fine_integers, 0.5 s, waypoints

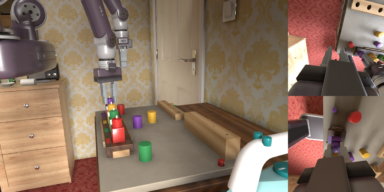R 316 117 110, -1 2 -100, 95 30 0, 27. L 409 320 228, 1 0 -100, -1 -100 0, 27. Base. Camera 262 -658 291, 23 95 -22, 97 -25 -4
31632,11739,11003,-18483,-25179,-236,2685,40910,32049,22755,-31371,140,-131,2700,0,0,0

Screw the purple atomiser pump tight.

31683,11764,10918,-29629,-10435,-355,0,40940,32049,22742,-31366,141,-127,2700,6,-1,-3
